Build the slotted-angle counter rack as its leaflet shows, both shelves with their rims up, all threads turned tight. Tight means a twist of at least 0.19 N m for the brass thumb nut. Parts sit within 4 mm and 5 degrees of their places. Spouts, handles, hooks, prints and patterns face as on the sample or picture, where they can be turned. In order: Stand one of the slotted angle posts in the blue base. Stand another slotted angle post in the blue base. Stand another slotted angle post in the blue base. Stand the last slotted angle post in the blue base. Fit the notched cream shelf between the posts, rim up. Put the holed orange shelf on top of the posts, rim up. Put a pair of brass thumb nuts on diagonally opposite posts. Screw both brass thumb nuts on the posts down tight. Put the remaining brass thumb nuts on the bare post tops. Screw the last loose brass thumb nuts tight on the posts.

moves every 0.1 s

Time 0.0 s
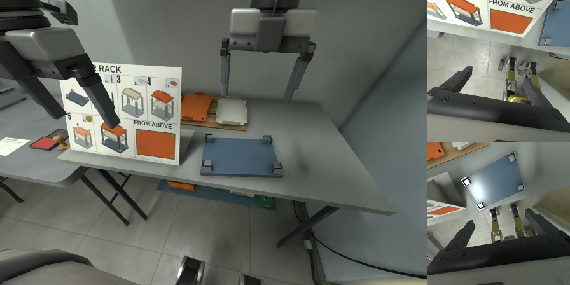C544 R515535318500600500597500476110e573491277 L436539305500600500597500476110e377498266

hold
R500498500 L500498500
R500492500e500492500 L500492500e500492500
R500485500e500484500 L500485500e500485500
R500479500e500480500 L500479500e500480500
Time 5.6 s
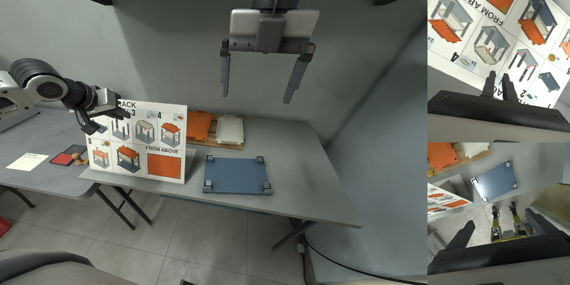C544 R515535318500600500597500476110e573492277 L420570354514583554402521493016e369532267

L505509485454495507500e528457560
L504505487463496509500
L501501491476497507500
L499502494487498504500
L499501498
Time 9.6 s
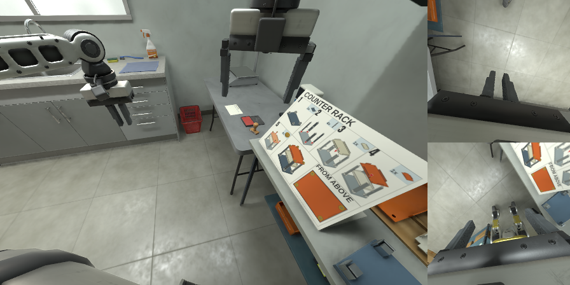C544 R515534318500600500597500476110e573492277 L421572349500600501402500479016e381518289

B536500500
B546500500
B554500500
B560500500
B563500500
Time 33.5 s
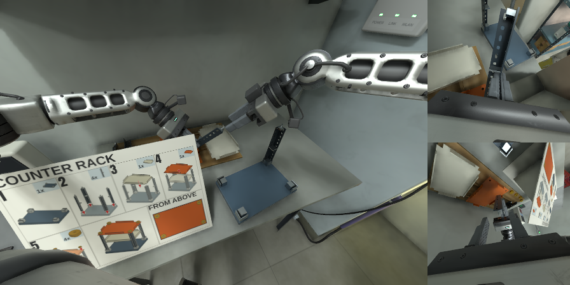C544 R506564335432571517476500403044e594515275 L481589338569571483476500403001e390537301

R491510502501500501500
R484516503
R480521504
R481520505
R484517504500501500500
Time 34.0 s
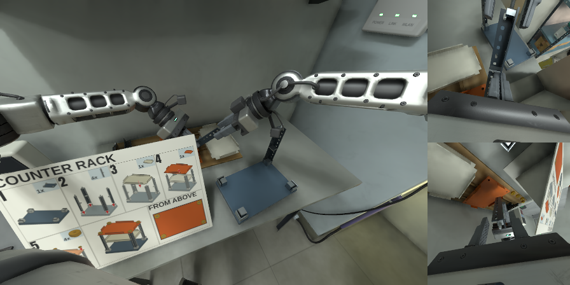C544 R497573337431570517476500403044e589519280 L482589338569571483476500403001e390537301

R489511502
R494506501
R498502501
hold
hold
R500500500500500500460
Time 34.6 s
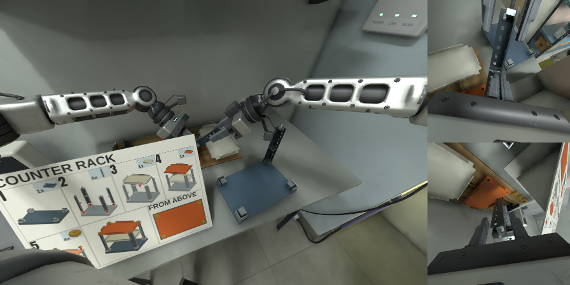C544 R495576338431570518475500403044e586520282 L481589338569571483476500403001e390537301

R500500500500500500460
R500500500500500500468
hold
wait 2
L500500500500500500516
hold
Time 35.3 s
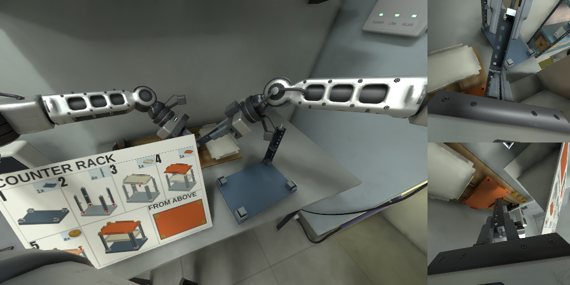C544 R495576338431570518475500403023e586521282 L481589338568571483476500403004e390537301

hold
L500500500
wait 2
L496496501
R501499500 L491492502
R508500499501498497500 L483489504498497502500
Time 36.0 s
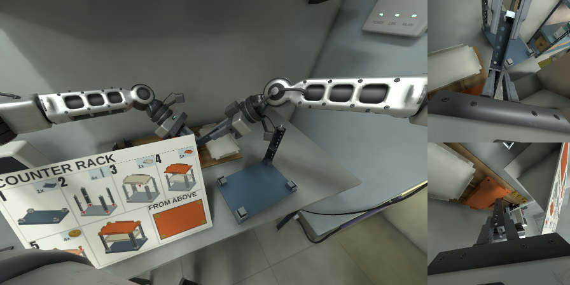C544 R495576338431570518475500403023e586520282 L480587339569571483476500403017e389537300

R518500497502495493500 L475490507494493505500
R532499494504492488500e510484491 L467495509489486509500
R544498490504490484500 L461503510486480512500
R551496485504489482500 L457510511483475515500
R554495481503487481500 L456514512482472516500
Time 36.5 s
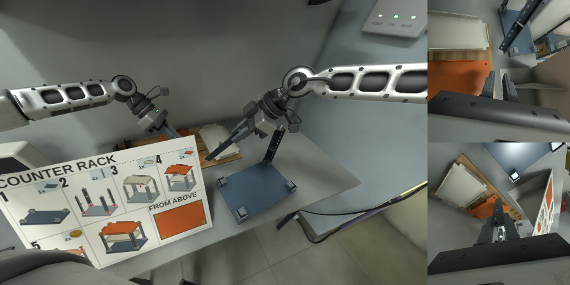C544 R511576334445582514489510401023e592513276 L463587343561578486502481402017e385534295

R555493479502487482500 L456515512483470517500
R554492477502487483500e518483476 L456514511484469517500
R554493478501487483500e516483476 L456514511486468516500e497494496
R554494479500486483500 L456515512488467515500e497495497
R555496482499485482500 L456515512489466515500e498498498
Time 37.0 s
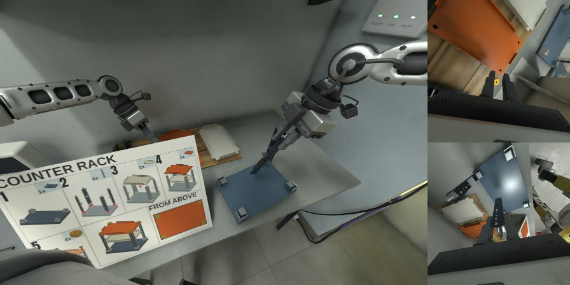C544 R540572322472596507518512402023e602505263 L439595350541591491563464431017e382531293

R555499486498485482500 L456515512490466515500e499499500
R547504491497487484500 L455514512492465515500e499499500
R536507495497490487500 L455514512493465514500e500500501
R521507498499494492500 L456514512495464514500e500500502
R509506500500497497500 L457513512497464514500e501500503
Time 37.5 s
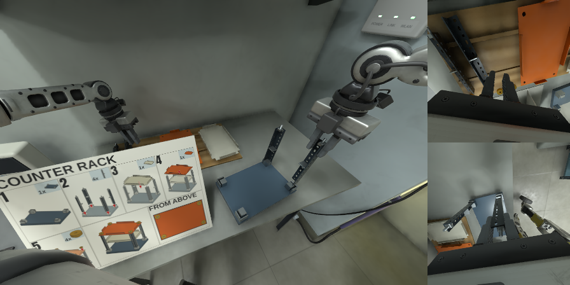C544 R565574316499600500542500409023e605504258 L414603357519598496598480491017e382532293

L459511512499467512500e502501503
L463511510500471510500e502501504
L473508507500478508500
L484504504501486505500
R500500500 L493502502501494503500
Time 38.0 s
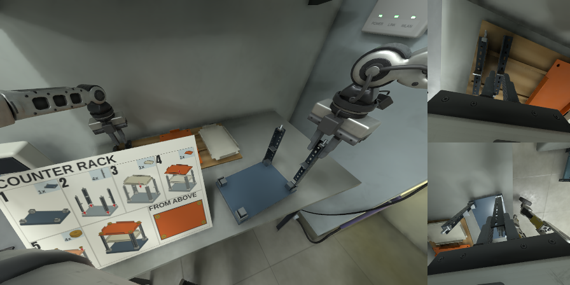C544 R566575316500600500543500410023e605504258 L396608362501600499590499543017e384532294

hold
L500500500500500500500
hold
R500500500 L500501500
R500501500 L501506500
R500503500 L501512500
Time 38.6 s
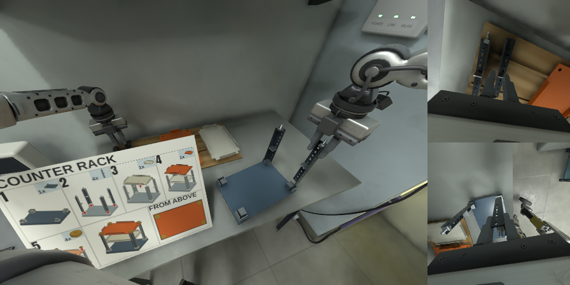C544 R566575316500600500543500410023e605504258 L395610362500600500589500546017e384532295

R500506500499499501500 L500518500
R500507500 L500522500
R500508501 L500522500
R500509500 L501518500
R500510500 L500513500
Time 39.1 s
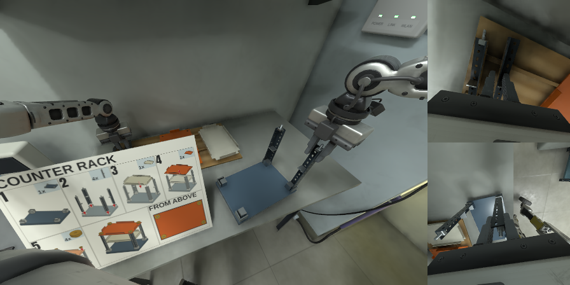C544 R566580316499600499544499410023e606506259 L395621362500600500589500546017e386536297

R500510500 L500508500
R500511500
R500511500
R500508500 L500500500
R500505500
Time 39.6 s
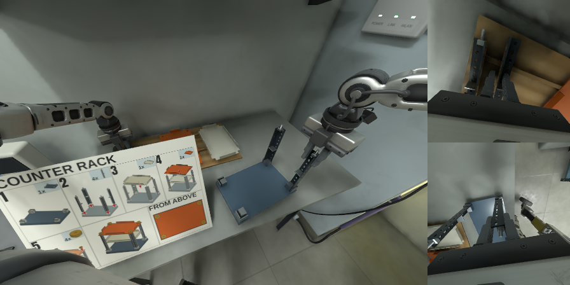C544 R566585316499600499544499410023e606509260 L395622362500600500589500546017e387537297

hold
hold
R500500500
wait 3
R500500500500500500521 L500500500500500500483
hold
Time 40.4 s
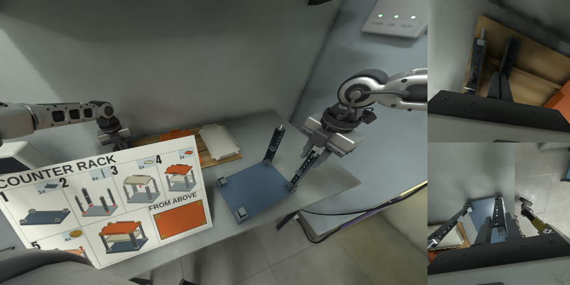C544 R566585316499600499544499410043e606509260 L395623362500600500589500546002e387537297

hold
hold
hold
hold
R500494500 L500494500
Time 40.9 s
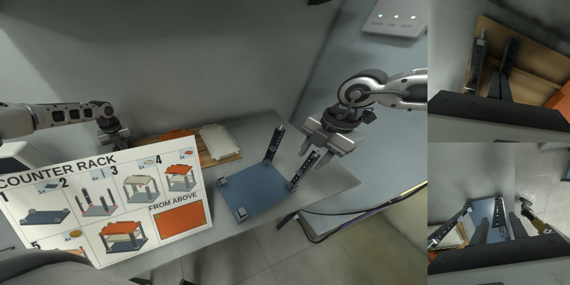C544 R566585316499600499544499410044e606509260 L395622362500600500589500546001e387537297

R500487500 L501487500
R498475500501500501500 L505479500499499499500
R494466501501499501500 L513473499497498497500
R484466505502498503500 L527472499495497494500
R473471509504497505500 L540477498493495492500
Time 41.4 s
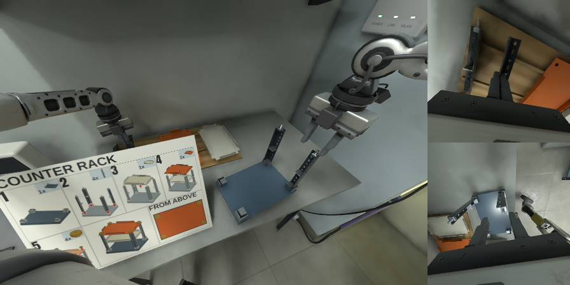C544 R561569318496600502546504411044e605504259 L403610362506600495587497549001e386534297

R462480512506495506500e487490510 L550481496491493490500
R453488515507494508500e485493514 L555483495489492489500
R448494515509493509500e485498516 L557484494488491488500
R447497515510493510500e487502516 L557485493487491488500e518499515
R447498514511492511500e488504515 L556486492487492488500e519500515
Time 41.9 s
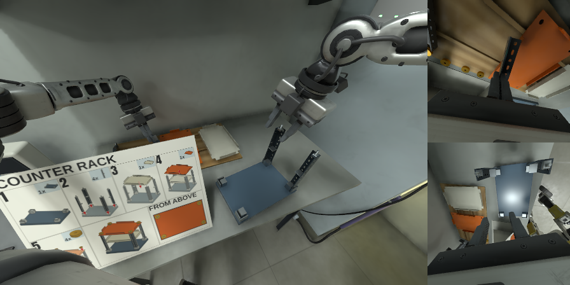C544 R534564326479596516554525420044e597502266 L434601358529593476577493564001e394533304

R447499513512492511500e488505514 L555486492487492489500e519502514
R448500513513491511500e488506514 L555485492486492489500e520505513
R450501513514491511500e488507514 L554484492486492489500e521505513
R452501513515492511500e487508514 L551485493486493490500
R453501513515492511500e485507514 L546486494487494492500
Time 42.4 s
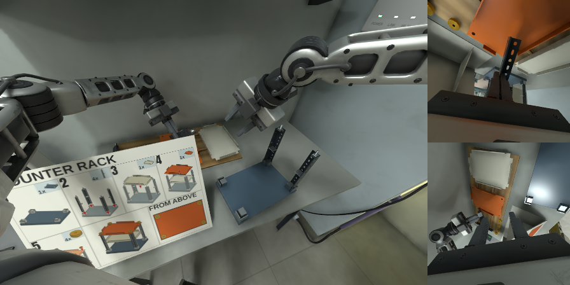C544 R506564334457584534558555439044e590505275 L463593354550577459566498576001e405535311

R457499513514493510500 L535488496491496494500
R463498512513494508500 L522492497495498496500
R473497509510496506500 L510496498497499498500
R483498506506498504500 L503499500499499499500
R493499503
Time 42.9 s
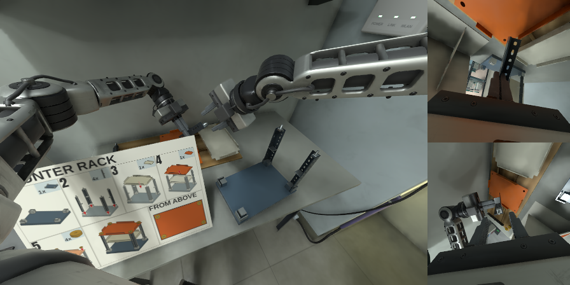C544 R491564339445571544555571455044e583507280 L471590353555571455563500578001e410537314

hold
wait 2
R500500500
R498503501
R495507504501499500500
R491513508
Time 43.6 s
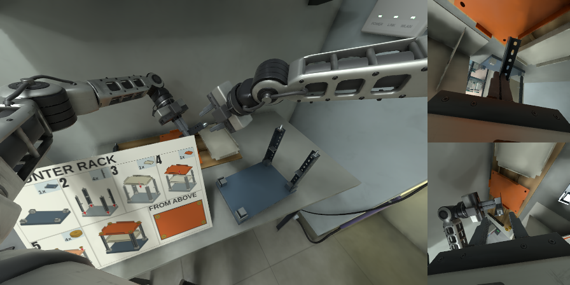C544 R489566340445570544555571456044e581508281 L471590353555571456563500578001e410537314

R486519512
R484520513
R486518511501499500500
R490513508
R494508505
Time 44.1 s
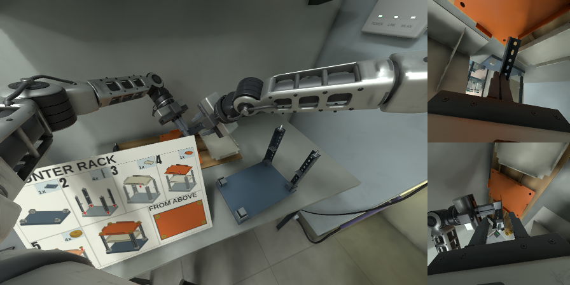C544 R483574345444570544556571457044e573515287 L471590353555571456563500578001e410537314

R497504503
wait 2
R500500500
hold
R500500500500500500460
R500500500500500500460
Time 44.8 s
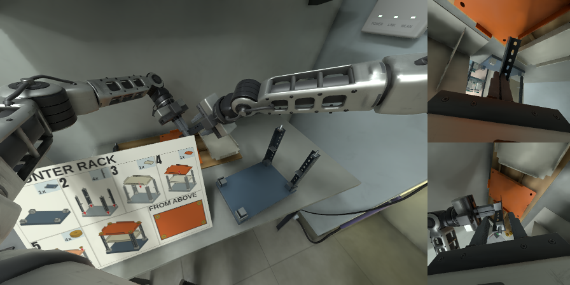C544 R482575346444570544556571457026e572516288 L471590353555571456563500578001e410537314

R500500500500500500460
R500500500500500500490
R499500499500500500490
R500500499500500500490
hold
R500500500
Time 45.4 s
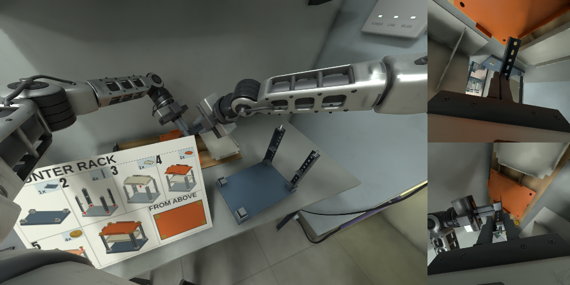C544 R482575346445570545555571456023e572516288 L471590353555571456563500578001e410537314

hold
hold
L500499499499501500500
hold
hold
L500500500500500500515
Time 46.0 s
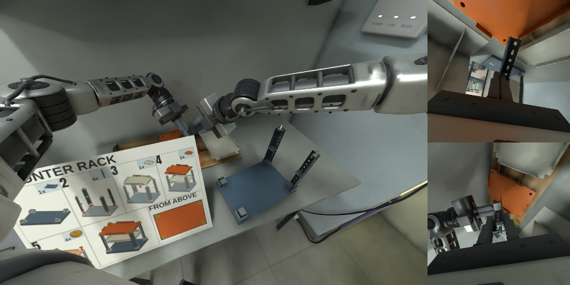C544 R482575346445570544555571456023e572516288 L471590353555571456563500578001e410537314

hold
hold
hold
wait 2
L497496502
L493492504
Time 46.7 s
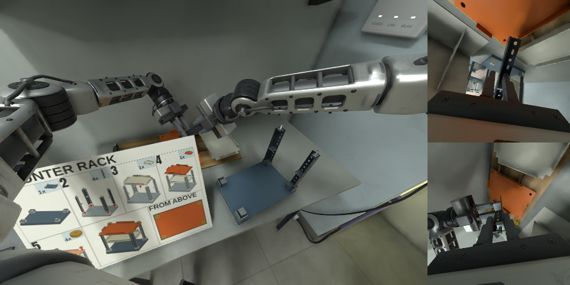C544 R482576346445570544556571457023e572516288 L471590353555571455563500578016e410536314

R501498498497503500500 L485490507502501501500
R502497496493507501500 L476490507504502502500
R504496493486515502500e497489498 L465497504507503504500
R507495491479522503500e495487498 L455506499510505506500
R509494489475528503500e493486498 L449513495513507508500
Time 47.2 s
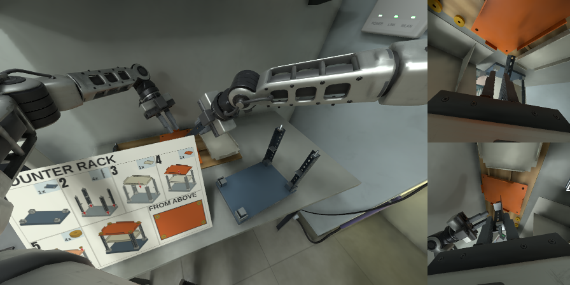C544 R484574343452578540542561432023e571512287 L455587355548578461567496574016e403533310

R510494489473532503500 L447518493514508509500
R510496490474535502500 L446519492514508510500e469495477
R511498490475536500500 L445520491514509511500e470496475
R512499489477537498500 L445519491513509511500e472498474
R513500488479538497500 L445519492512509511500e475501473
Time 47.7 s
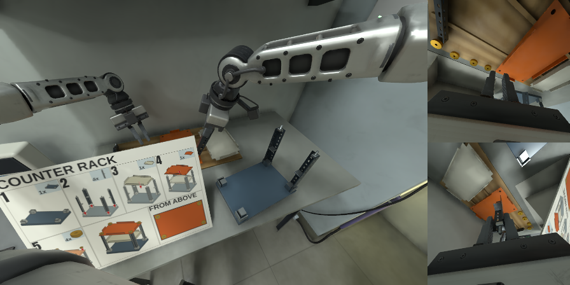C544 R489573338469592525489523403023e565505287 L428597352529593476578491562016e386532297

R515500485481540496500 L445518492512510511500e477501473
R517500482483540495500 L445518492512510512500e479501472
R519500478485539493500 L449516493511509512500e483502474
R519501475487537492500 L455514494509508510500e486502477
R516503478490531493500 L467511495507506507500
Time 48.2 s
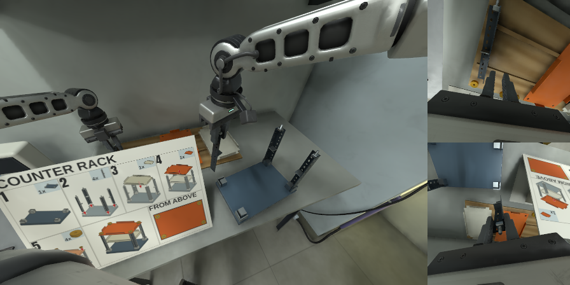C544 R498572328492599508425499433023e560497284 L399606348506600495589497546016e376532283

R513505483493522495500 L479507497504503505500
R508505490496512497500 L490503499502501503500
R503504496499505499500
R500502498
R500500500500500500500
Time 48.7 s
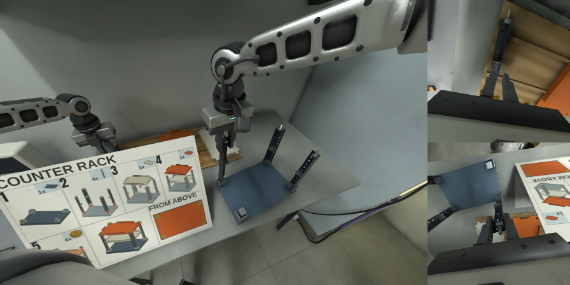C544 R503575321499600500409500458023e559495283 L391609347500600500591500542016e374533280

hold
R500500500
L500501500
R499501501 L500505500
R499503501 L500511500
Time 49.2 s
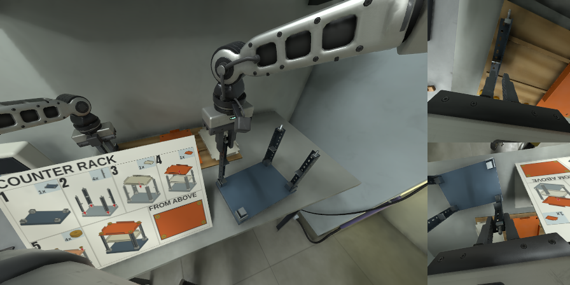C544 R503575322499600500409500458023e559496283 L391610347500600500591500542016e374533280

R499505501 L500518500
R499507501500499499500 L500523499
R499508501 L501522500
R500509501500500500500 L501518500
R500510500 L500512500
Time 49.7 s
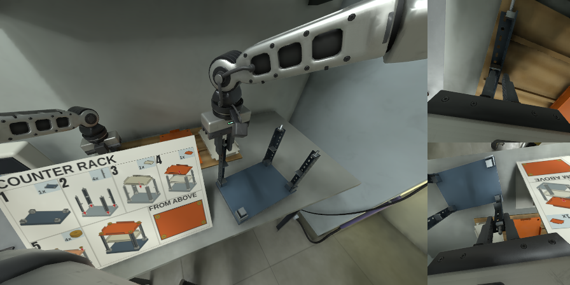C544 R502579322500600500410500457023e558498284 L391620347500600500591500542016e376535283

R500510499 L500508500
R500511500
R500510500
R500508500
R500505500
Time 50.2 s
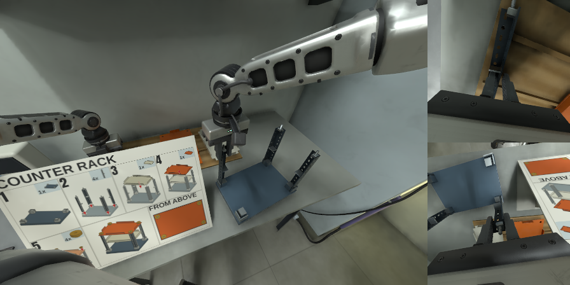C544 R502584322500600500410500457023e557500286 L391623347500600500591500542016e376535284

R500503500
hold
hold
R500500500
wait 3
R500500500500500500521 L500500500500501500484
hold
L500500500500500500500
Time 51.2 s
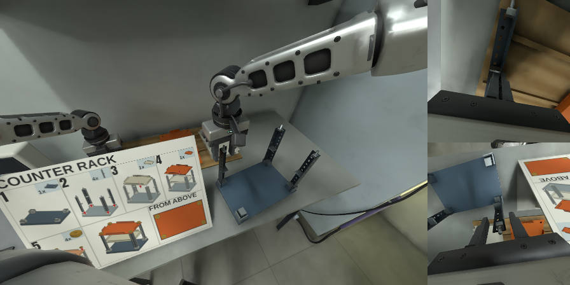C544 R502585322500600500410500457044e558500286 L391622347500600500591500541001e376535284

hold
hold
hold
R500493500 L500495500
R500484501 L500488500
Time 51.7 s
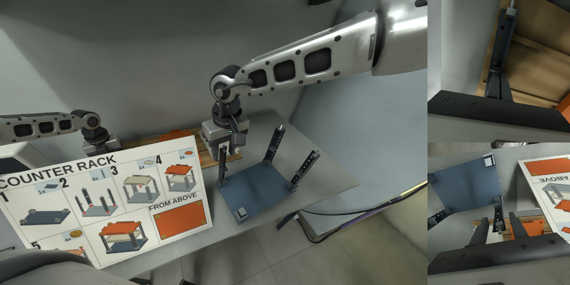C544 R502583322500600500410500457044e558500286 L391622347500600500591500541001e376535283

R499471502500498502500 L503479500500503499500
R496463503501495504500 L508474500500508497500
R491464508504489509500 L516475500500515495500
R485471513506483514500 L523478499499522493500
R481480518509477519500 L529482500500527490500
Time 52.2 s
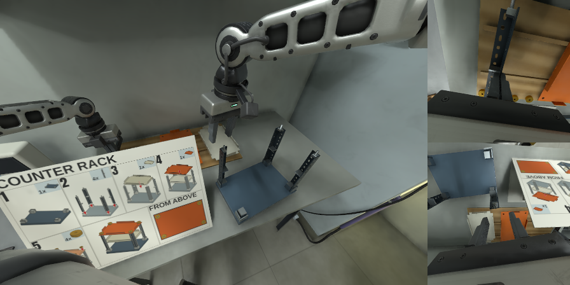C544 R498566326486599505418491443044e564496283 L398609347507600499598493520001e375533281

R478485520512473522500 L532485500501530489500
R477487521515473522500 L533486499502531488500
R477487521518474522500 L533485499504532488500
R479487520519477520500 L533485499505531487500
R482487518518480518500 L533485499506530487500
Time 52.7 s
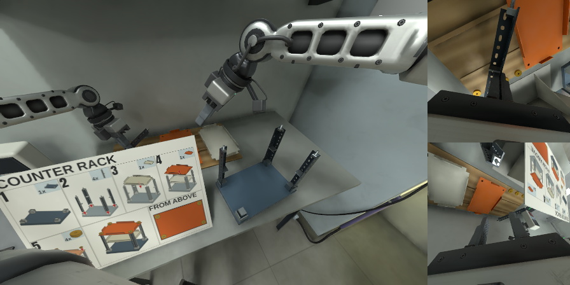C544 R486559337445582515460490409044e574511286 L416601346528596494588472463001e376533283

R486491513514486513500 L532485499508530487500e502497506
R491495508510491508500 L532485499509530487500e504497506
R496497504505496504500 L532484499511529486500e504500506
R499499501 L533485499511529486500e504500506
L533485499513528486500
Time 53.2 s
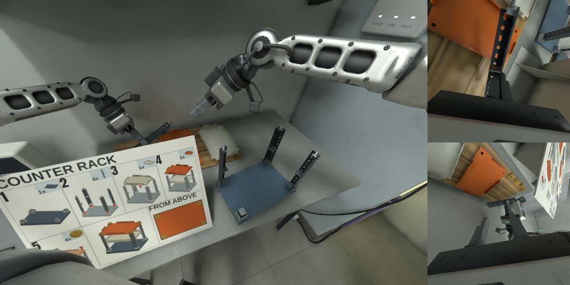C544 R482556341432571517476500403044e576518287 L432594345545589489550465421001e378533287

R500500499500500500500 L532484499514527485500
L532484499515526485500
L532484500516525485500
L530485499515524486500
L526487499514521487500
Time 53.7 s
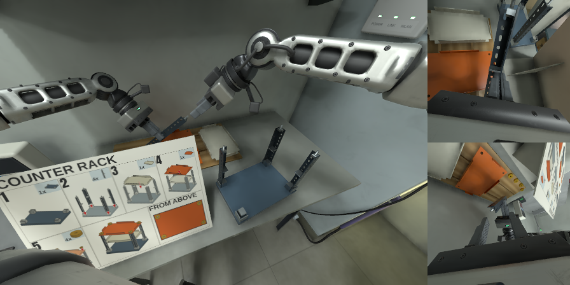C544 R482556341432571517476500403044e576518287 L451585345563576484492486401001e381534291

L519491500511514490500
L512493500507508493500
L505496500504504497500
L501499500
hold
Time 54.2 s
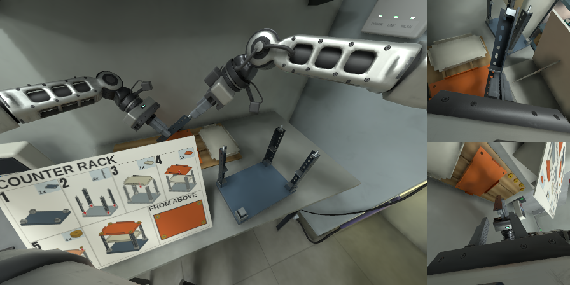C544 R482556341432571517476500403044e576518287 L457582344569571483476500403001e382535292

hold
R495505501
R490510502
R485516504500500501500 L500500500
R481521504501500501500
